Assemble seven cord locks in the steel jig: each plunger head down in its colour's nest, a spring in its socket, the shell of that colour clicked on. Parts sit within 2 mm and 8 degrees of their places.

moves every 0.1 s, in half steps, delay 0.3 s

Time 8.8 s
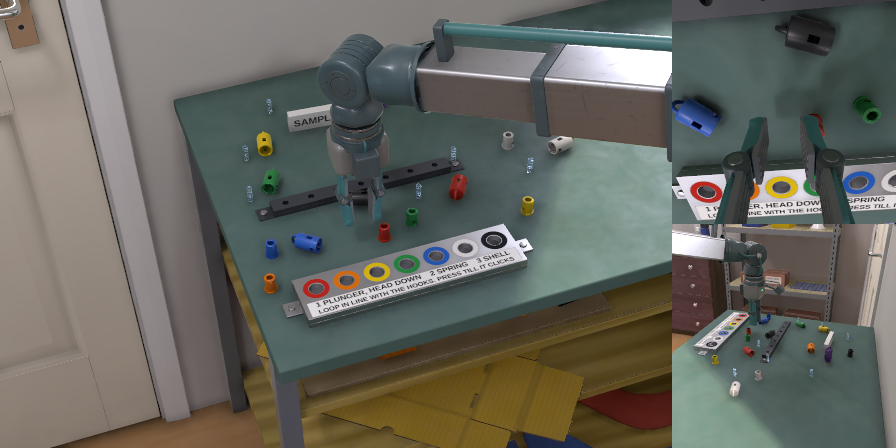C542 R494754539500600500596500526025e516692527

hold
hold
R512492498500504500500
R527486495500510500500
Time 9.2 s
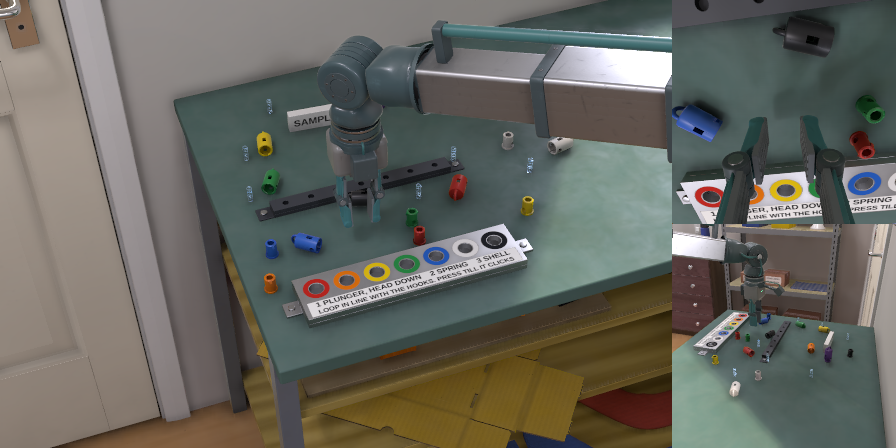C542 R494754539500600500597500524025e516692527

R559486489500520500500
R582492485500526500500
R582502485500526500500
R563510488500520500500
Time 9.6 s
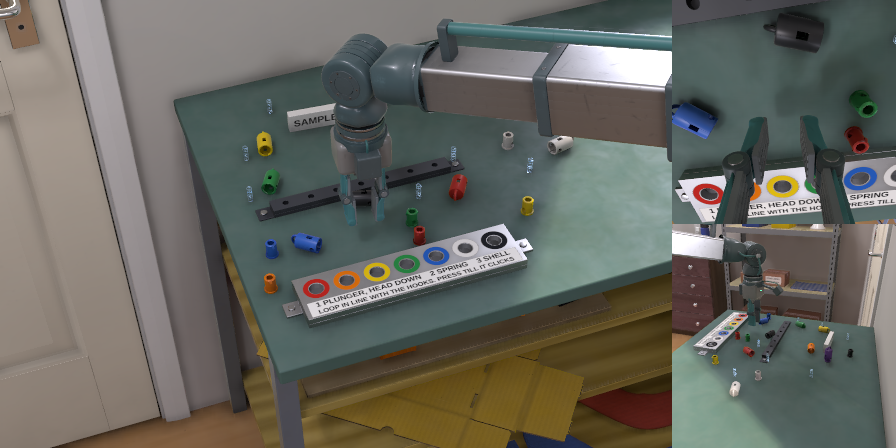C542 R496753538500600500598500521025e517692527

R536510493
R516508497
hold
hold
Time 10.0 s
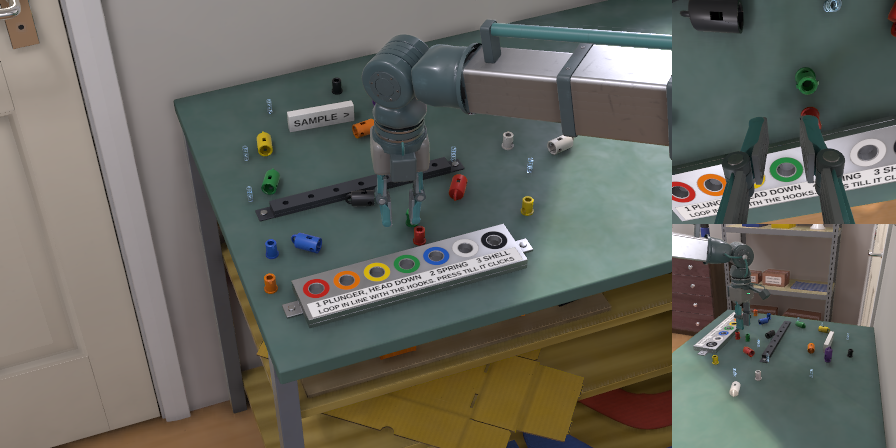C542 R509753536500600500600500508025e529691524

hold
R509500498500496500500
R517500496500490500500
R525500495500486500500
R525500495500486500500
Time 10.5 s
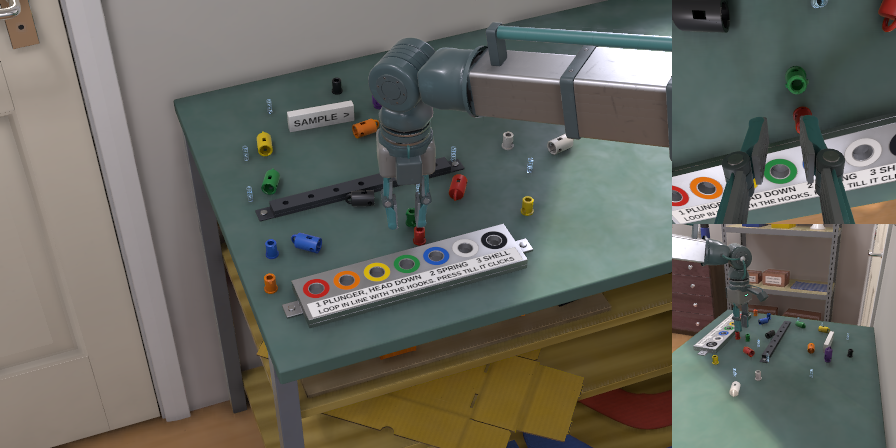C542 R510754536500600500600500507025e531692524

R517500499
R510500499
hold
hold
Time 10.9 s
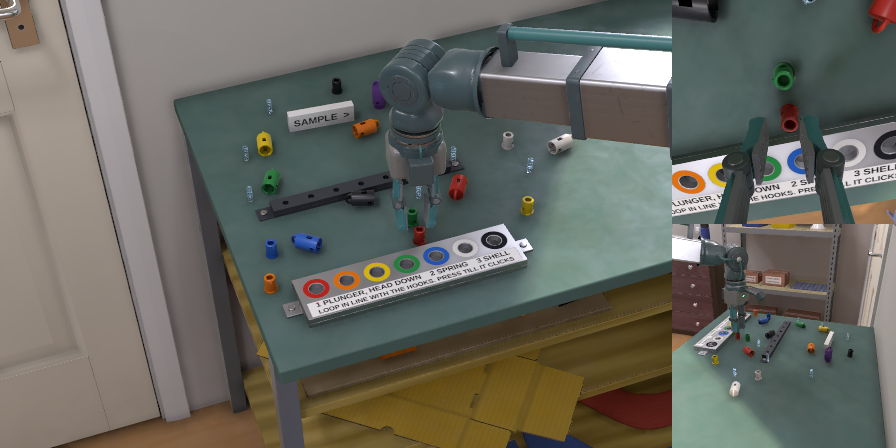C542 R513754535500600500599500514025e534692523

hold
R500512500500498500500
R500522500
R500530500
R500528500
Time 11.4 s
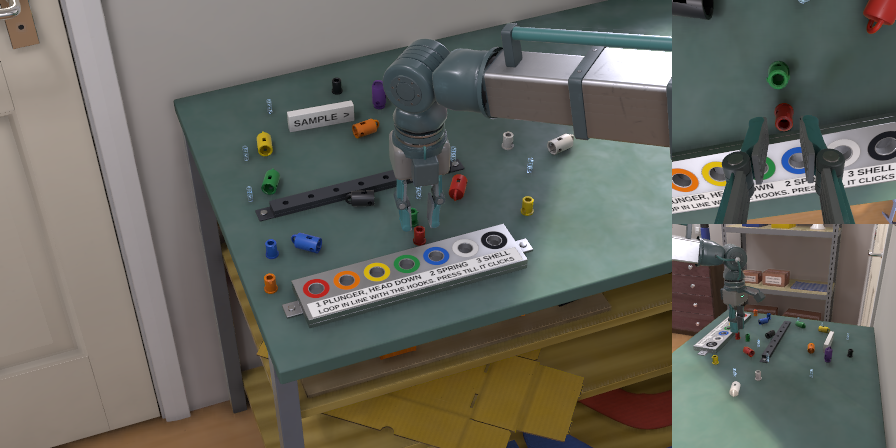C542 R514754535500600500599500515025e535692523

R500520500
hold
hold
hold
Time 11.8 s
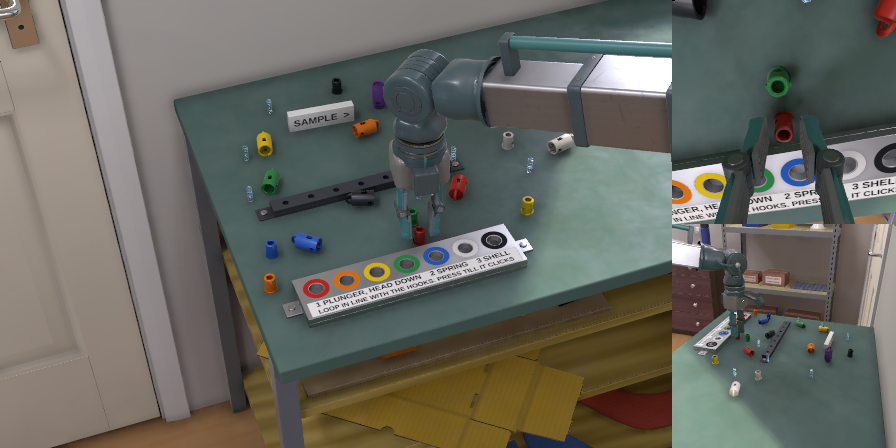C542 R514758535500600500599500516025e535695523

R500500500502500499486
hold
hold
hold
hold
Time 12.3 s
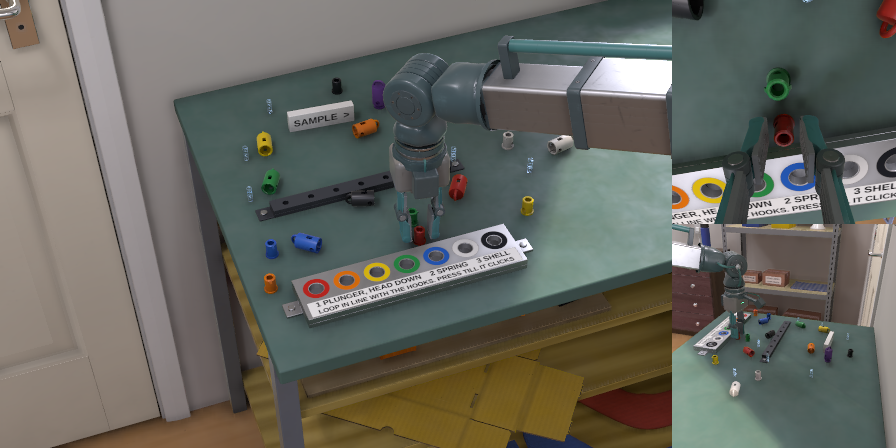C542 R514759535500600500599500516025e535696523

hold
R500498500500500500495
R500494500
R496484495500504500500
R480466486500516500500
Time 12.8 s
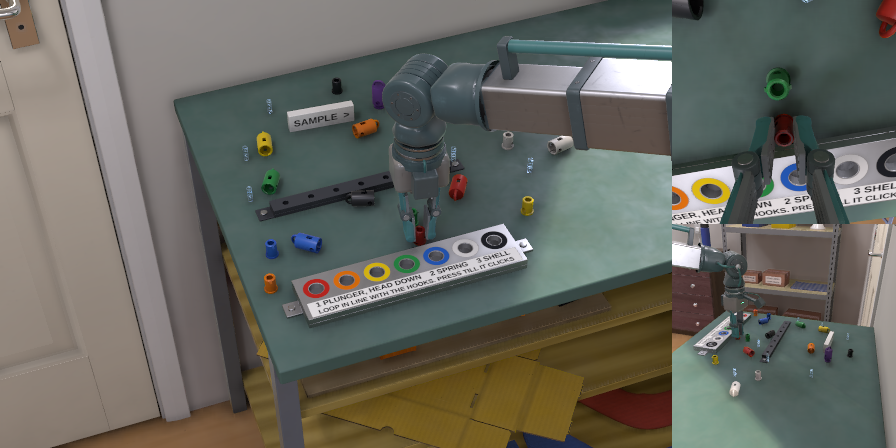C542 R514759535501600500599499516015e535696523

R458450470498530501500
R427450449498550501500
R402458431498566501500
R386476419500578500500
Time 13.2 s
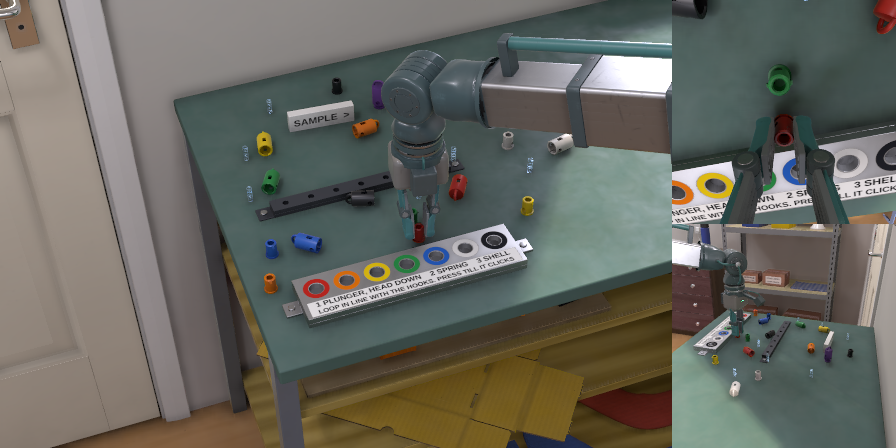C542 R513757535501600500599499513014e534694522

R380494415500584500500
R385510417500582500500
R395522426498574501500
R421524444500556503500
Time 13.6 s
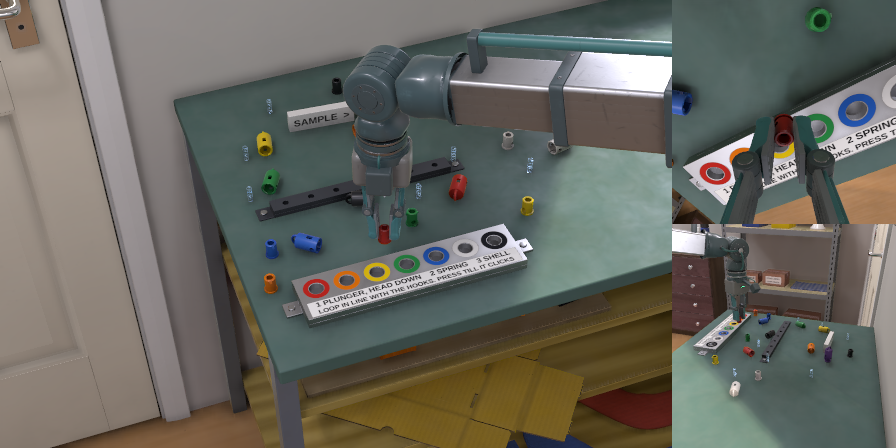C542 R500750525500600500598500481014e522688515

R448520463500536503500
R475512480498520501500
hold
hold
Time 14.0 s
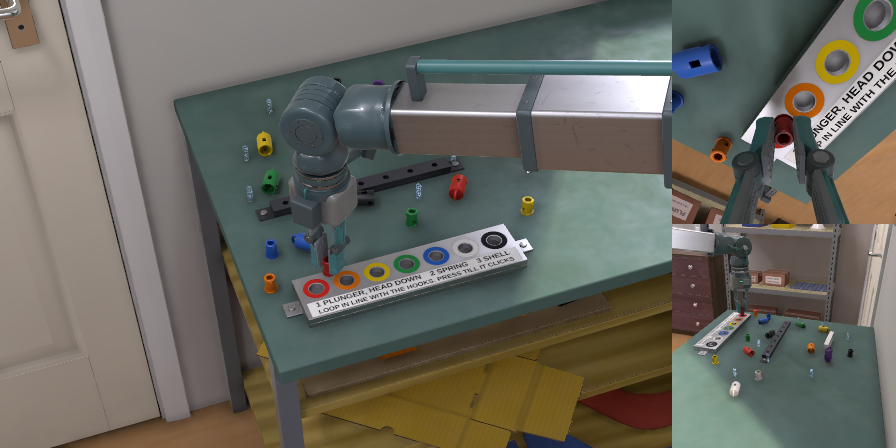C542 R482752513501600500582500442014e505691505

R500500500500500500500
hold
hold
R501504502
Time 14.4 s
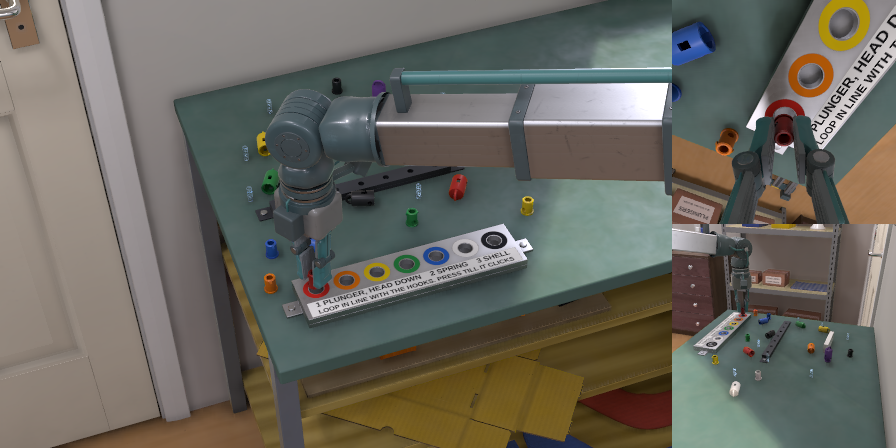C542 R479753510500600500577500436014e502692503

R501510502
R501514502
R500516500
R500516500
R502516499
hold
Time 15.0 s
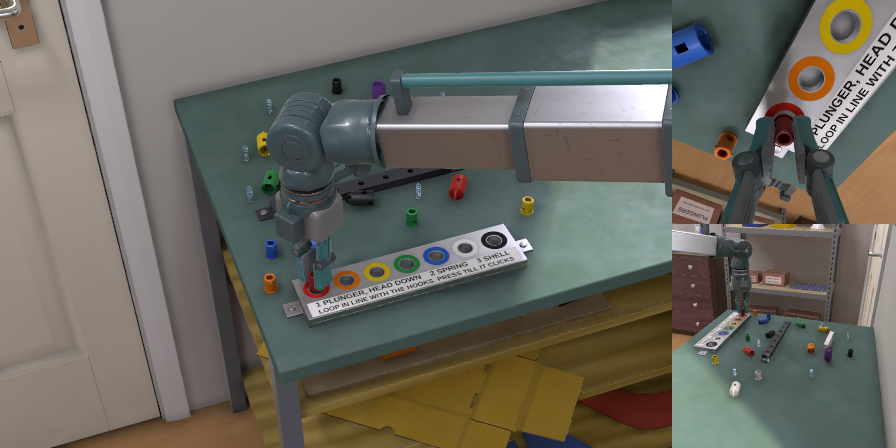C542 R479755510500600500577500436014e503693503

hold
hold
hold
R500500500501500502511
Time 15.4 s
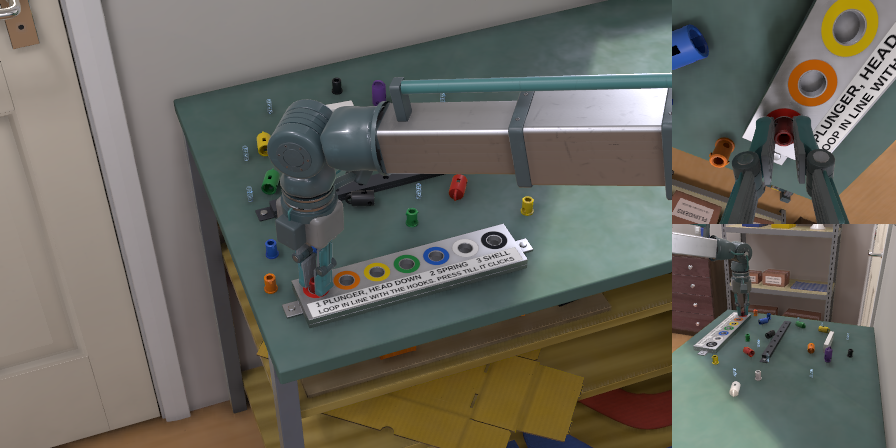C542 R479757510500600500577500436014e503695503

hold
hold
hold
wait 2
R500496500
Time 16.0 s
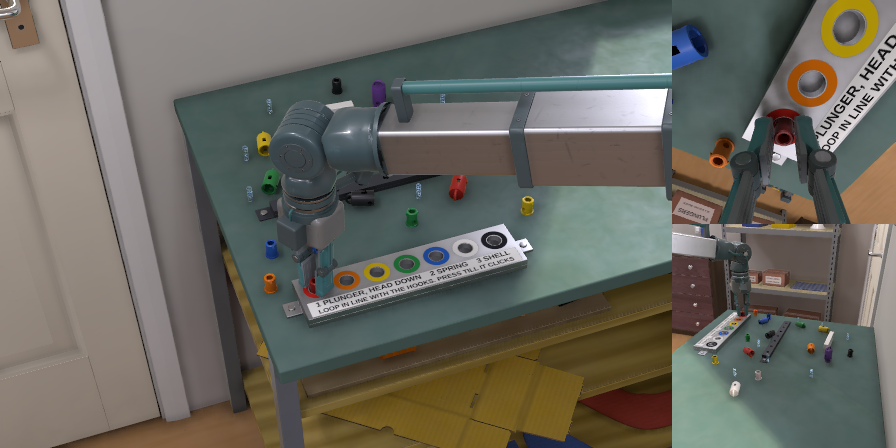C542 R479757510499600500577501436021e503695502

R498488501500498500500
R496478501500488500500
R490466503502472499500
R481466506500450497500
R470474508500426497500
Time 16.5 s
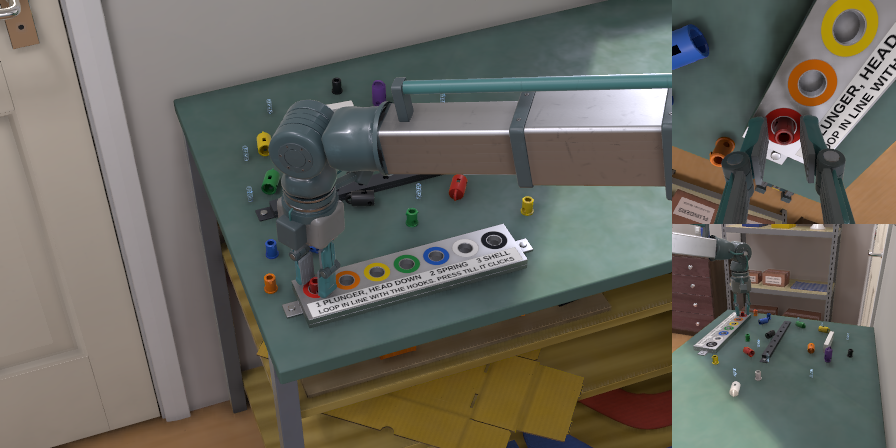C542 R479757510499600500577501436025e503695502

R462488508500406500500
R459498511500396500500
R459506511500392500500
R459510511500390500500
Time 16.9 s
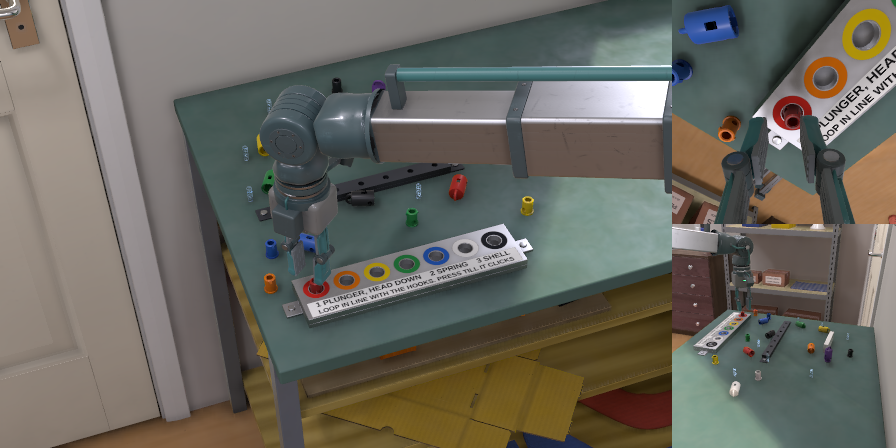C542 R477752511500600500590500455025e500690503

R459512511500394500500
R461512510500400500500
R467510507500416500500
R477508504500440500500
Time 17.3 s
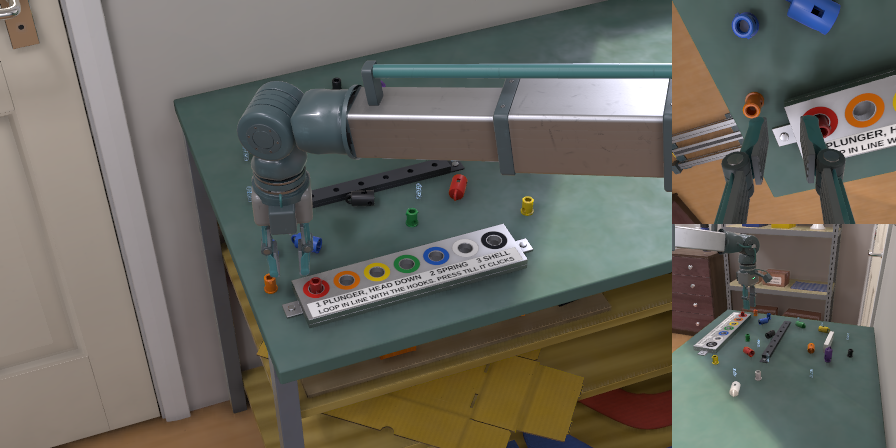C542 R470752513500600500599500513025e494691505

R487504503500464500500
hold
hold
R500500500
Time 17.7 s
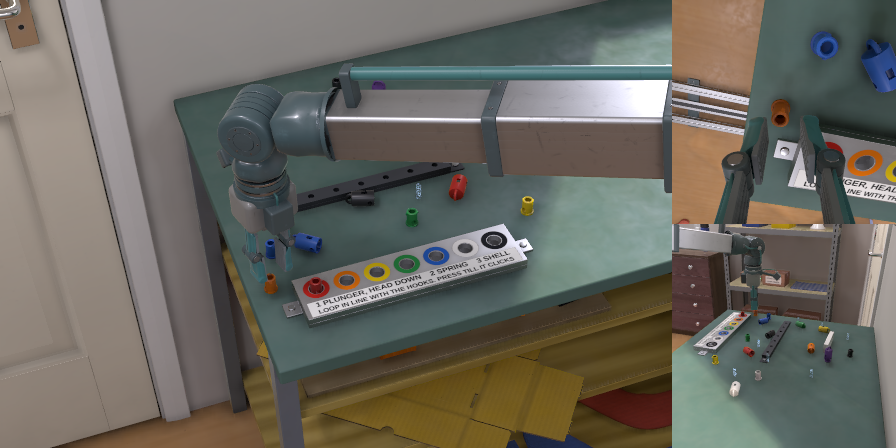C542 R464754514500600500581500559025e488692506

hold
hold
R502512499500492500500
R502524499500484497500
R502530499500484497500
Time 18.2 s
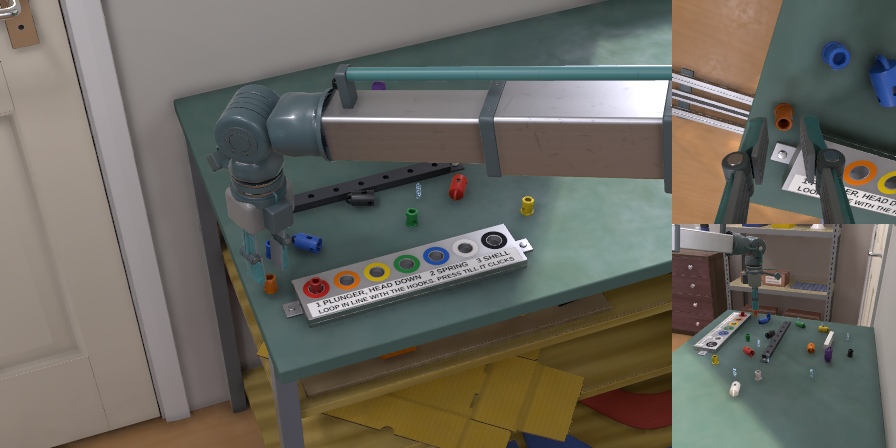C542 R464754514500600500576500565025e487693507

R500526500
R500518500
R500510500500498500500
hold
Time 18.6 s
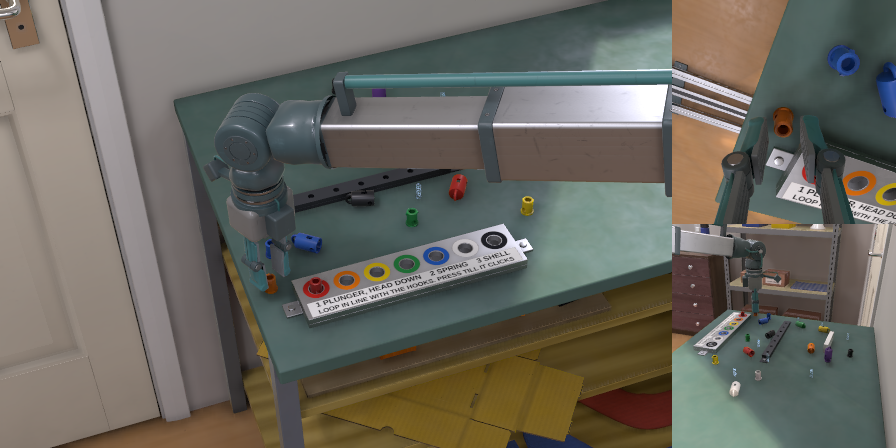C542 R464757514501600500572499570025e487695506

hold
hold
R500500500500500500485
hold
hold
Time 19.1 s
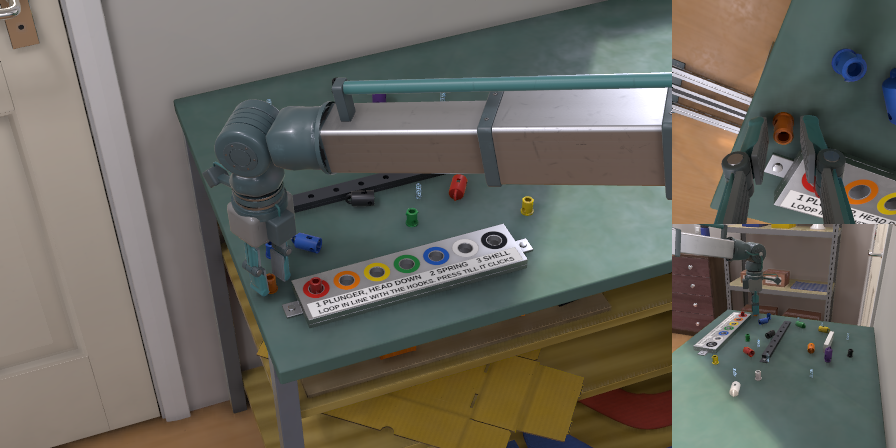C542 R464759514501600500571499571025e487697506

hold
hold
hold
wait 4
R500498500500500500495
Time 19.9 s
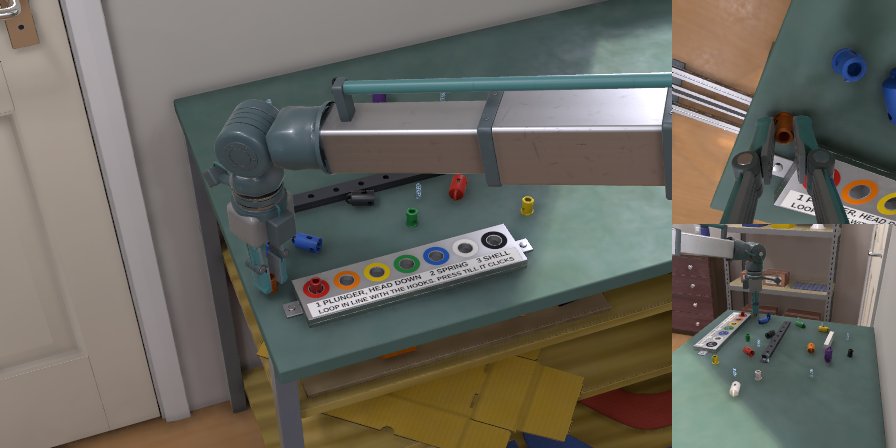C542 R464759514501600500571499571014e487697506

R500494500
R503484500500504500500
R512464498500520500500
R523446499500540500500
R541436499500568500500
R554438499500590500500
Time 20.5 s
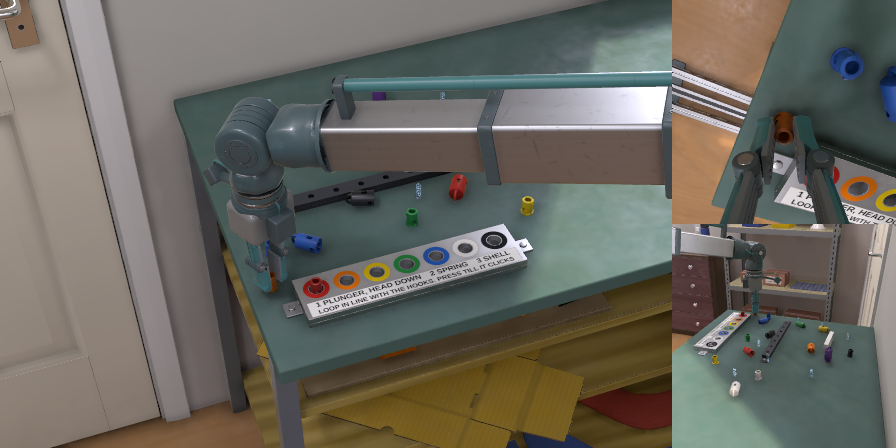C542 R464758514501600500571499570014e487696506

R562458499500604500500
R567476498500612500500
R567500498500614500500
R567516498500614500500
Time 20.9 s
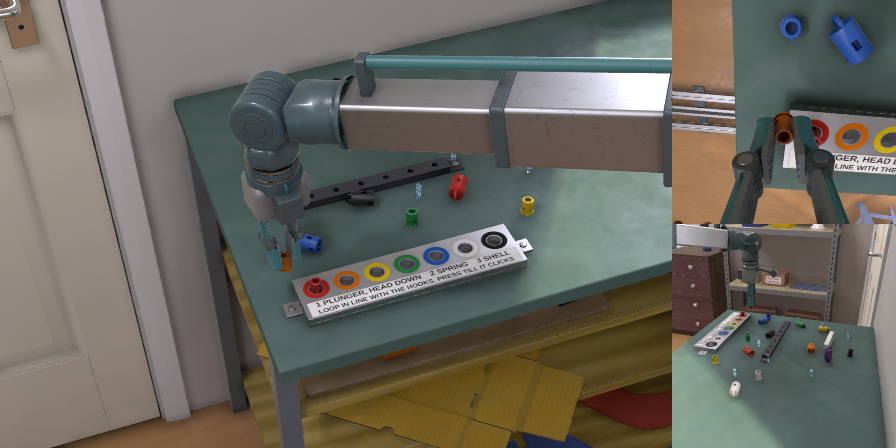C542 R471748514501600500592499538014e492688506

R564532498500608500500
R557538499500598500500
R544534499500576500500
R528526499500550500500
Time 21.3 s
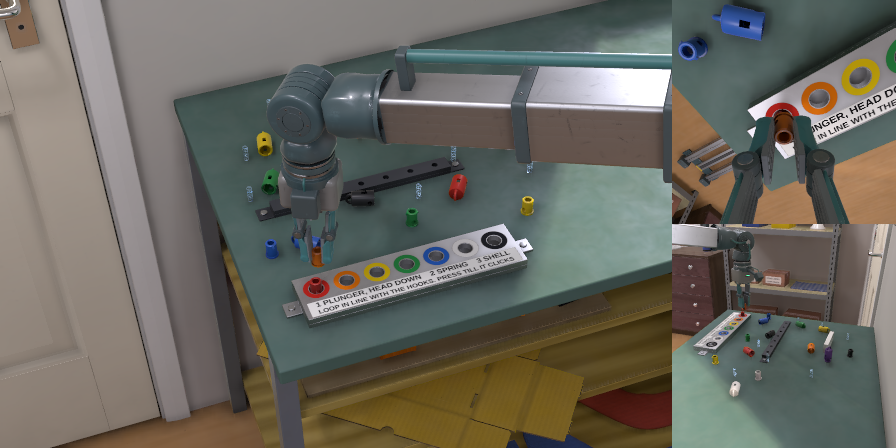C542 R482748514501600499597499476014e503686506

R514514498500526500500
R506506500
hold
hold
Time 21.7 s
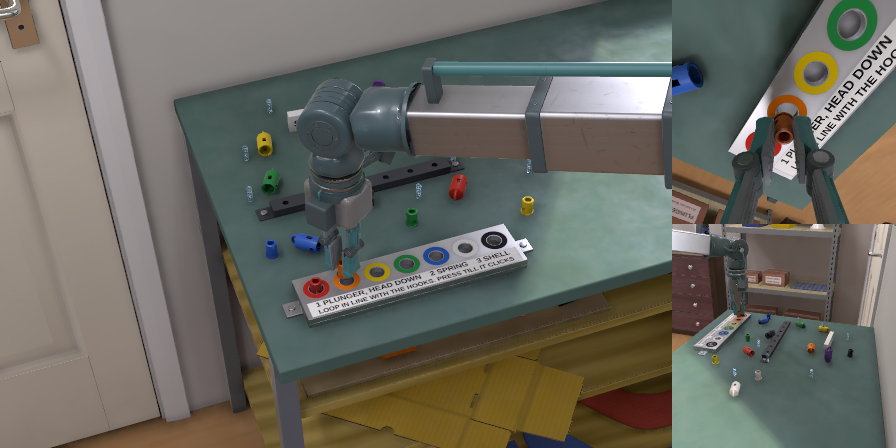C542 R489753513500600499579499439014e511691505

R500500500
hold
R500502500
R502506499
R502512499
R502516499
R500518500
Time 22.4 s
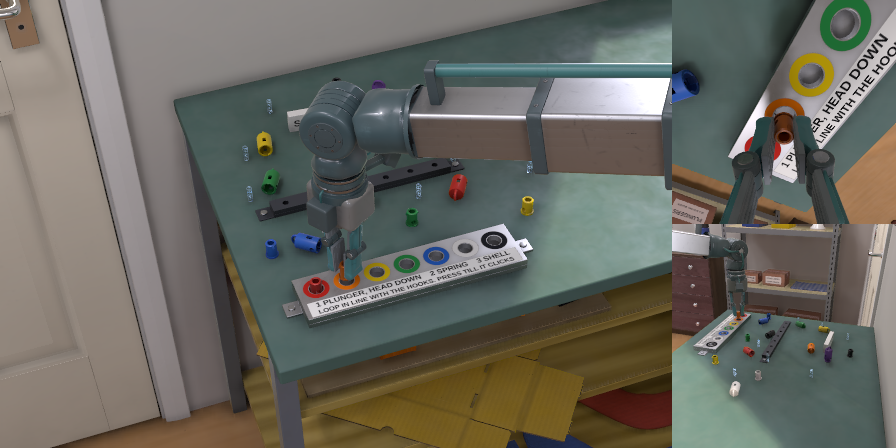C542 R489753513500600499578499437014e512692505

R500516500
R500512500
hold
hold
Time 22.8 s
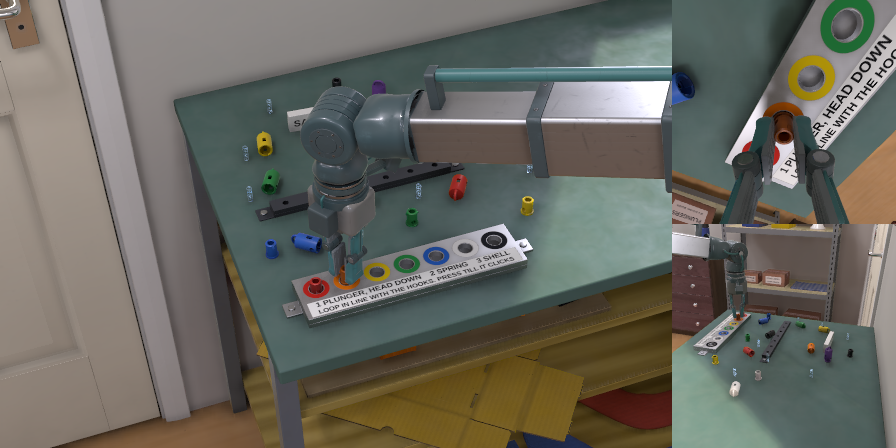C542 R489756513500600499578499437014e512694505

hold
R500500500500500500511
hold
hold
hold
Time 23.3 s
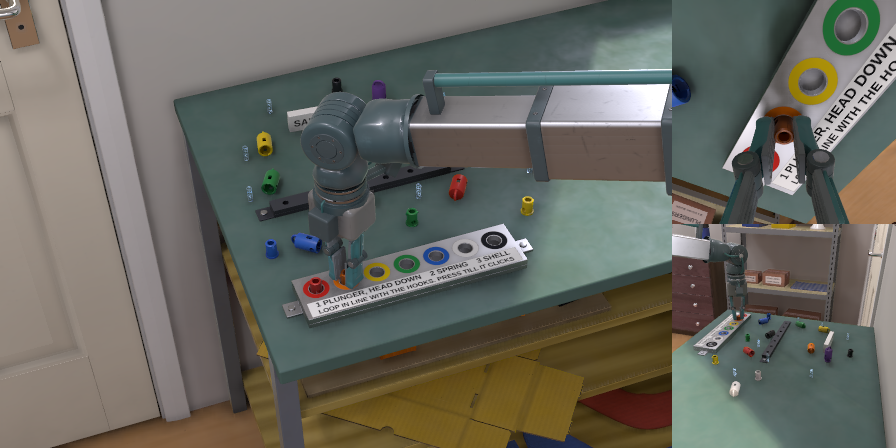C542 R489757513500600499578499437014e512695505

hold
hold
hold
R500494500
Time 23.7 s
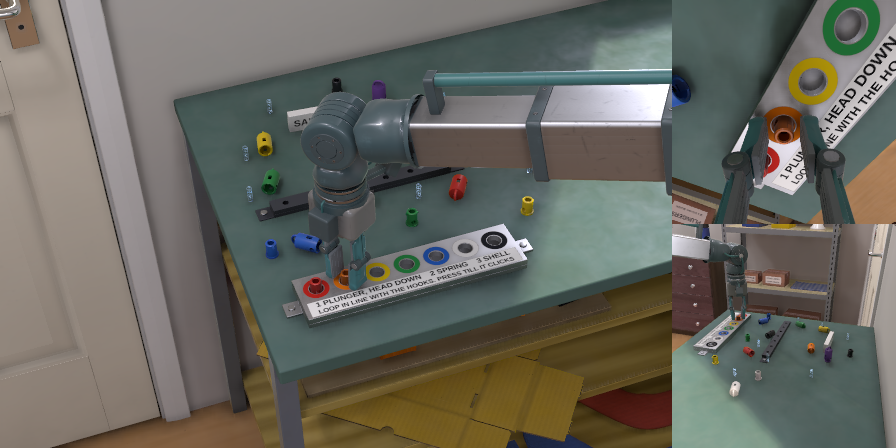C542 R489757513500600499578499437025e512695505

R500484500
R507470505
R519462510
R546468526
R576480543
R603492556
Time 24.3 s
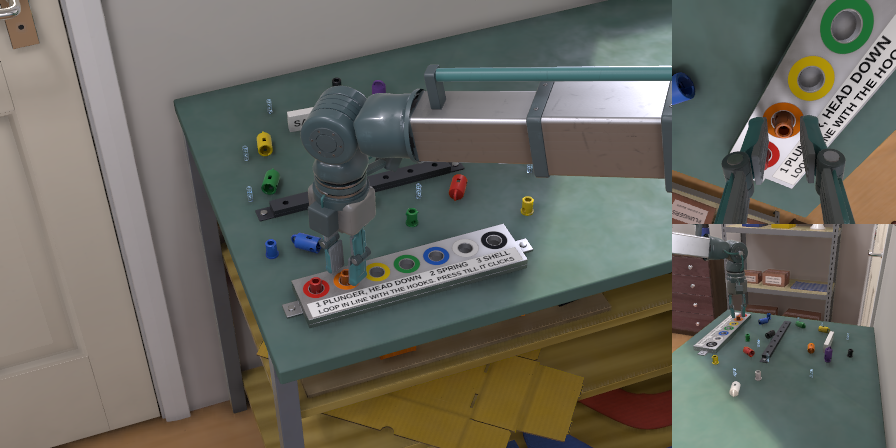C542 R490754513500600499578499437025e512693505

R620498566
R627500568
R629500571
R629502571
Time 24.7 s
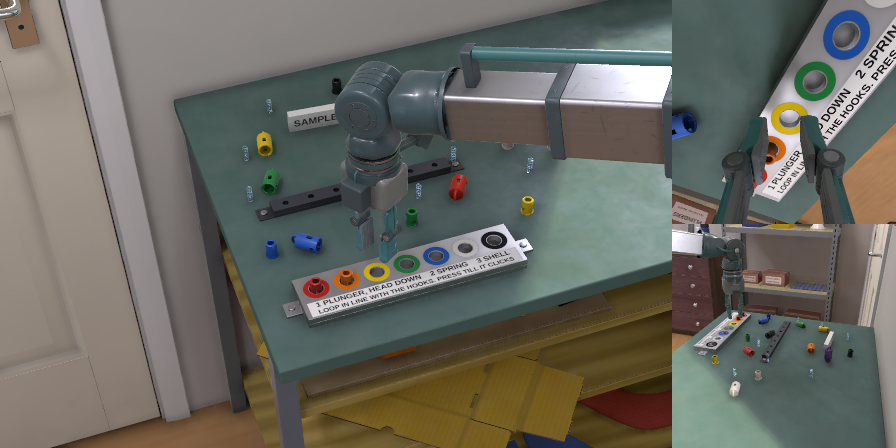C542 R502751520500600499578499437025e522689510

R629506571
R629508571502500499500
R629510571
R624512568
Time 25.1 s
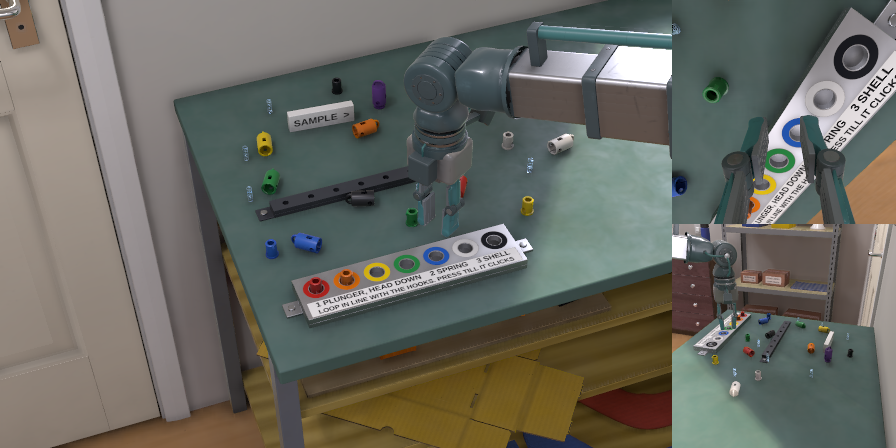C542 R523751532500600499578500437025e541689519

R612512560
R583510545
R553506528
R526502515
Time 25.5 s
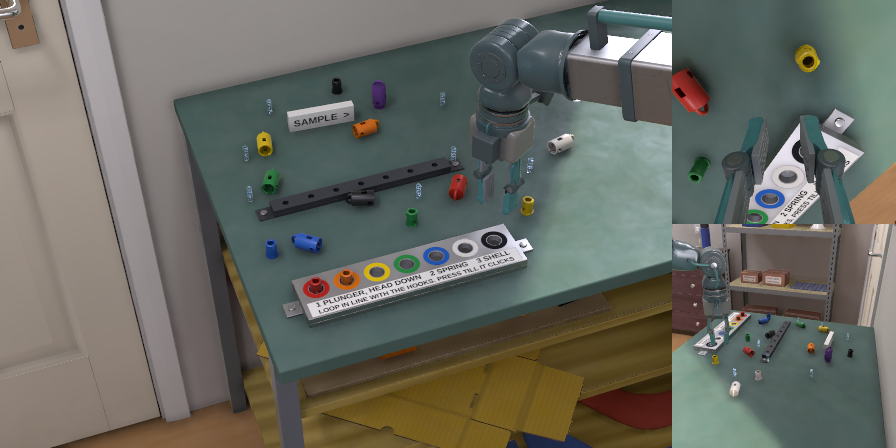C542 R543753544500600499578500437025e560690527

hold
hold
hold
R500500500
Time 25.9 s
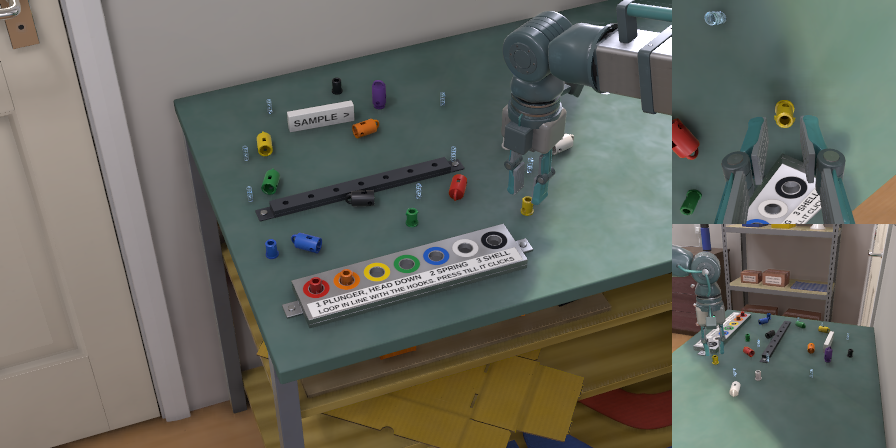C542 R552754548500600499578500437025e570691532

hold
R500500500500488500500
R500502500501464502500
R500502500501442502500
R500504500500430500500
R500504500500424500500
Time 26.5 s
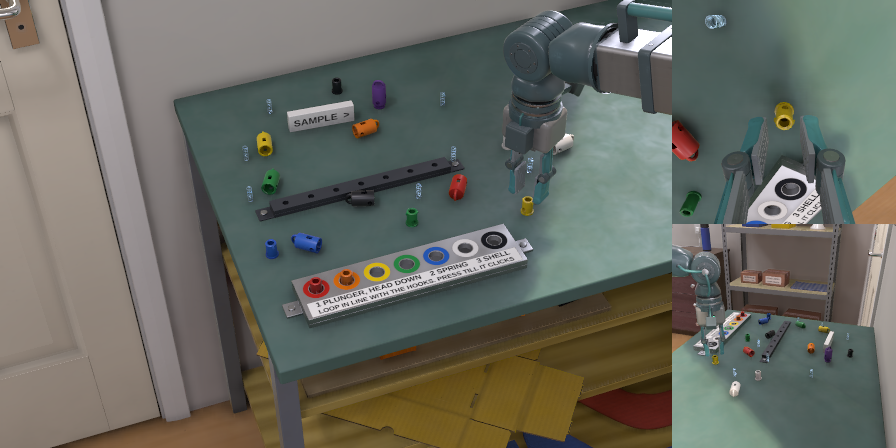C542 R553754549500600500578500438025e570691532

R500504500500424500500
R500508500500422500500
R500516500500422500500
R500524500500436500500
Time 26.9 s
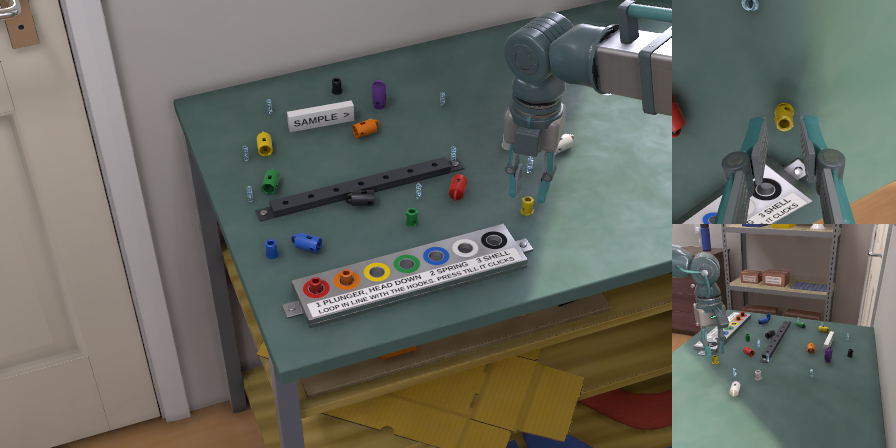C542 R553754549500600500595500469025e570691532

R500526500500460500500
R502520499
R500510500500494500500
R500504500
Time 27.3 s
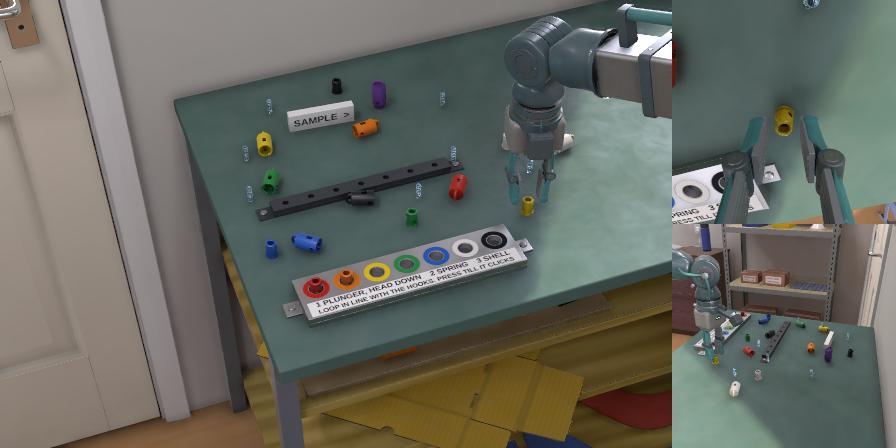C542 R553756549500600500599500511025e570693532

hold
hold
R500500500500500500485
hold
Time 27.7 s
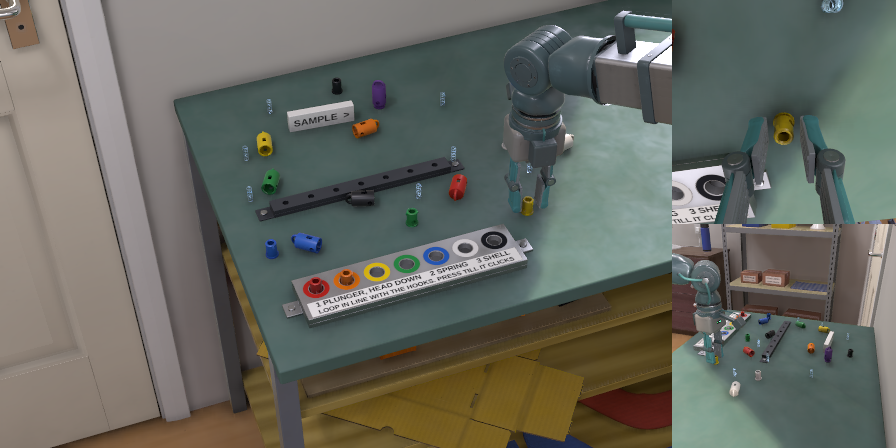C542 R553759549500600500598500519025e570695532

hold
hold
hold
hold
R500496500500500500495
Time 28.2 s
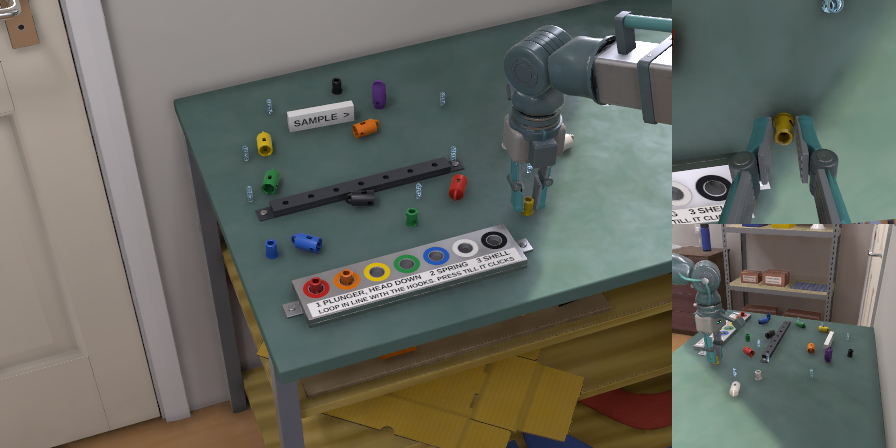C542 R553759549500600500598500519015e570695532

R499490498
R485476492500492500500
R463454479500478500500
R432440461500458500500
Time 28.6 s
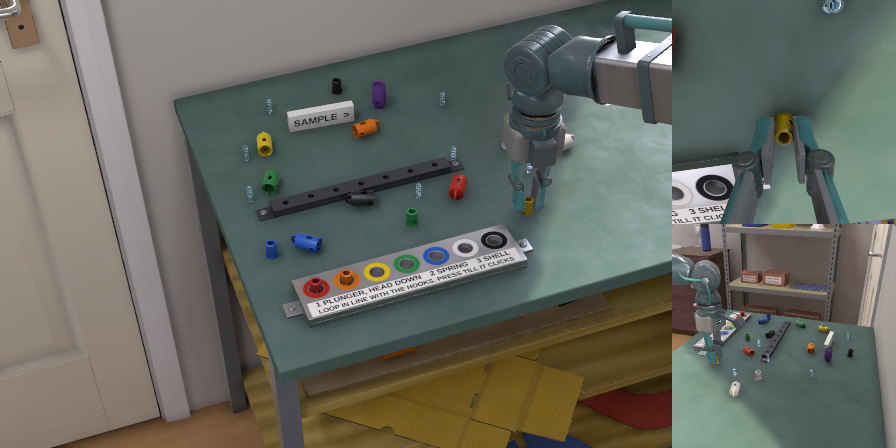C542 R553759549500600500598500519014e570695532

R400436441500438500500
R374446426500422500500
R360466417500414500500
R355488413500410500500
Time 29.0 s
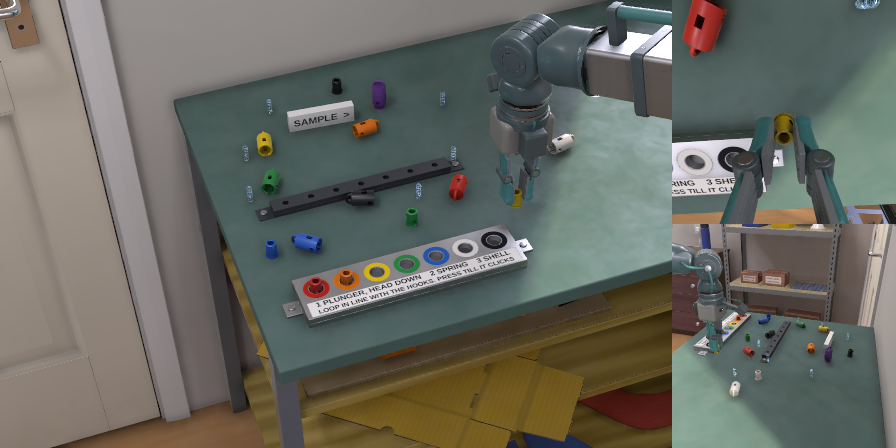C542 R546751545500600500594500533014e566690530

R354508412498410501500
R358524416498412501500
R367536421498418501500
R389538434498432501500
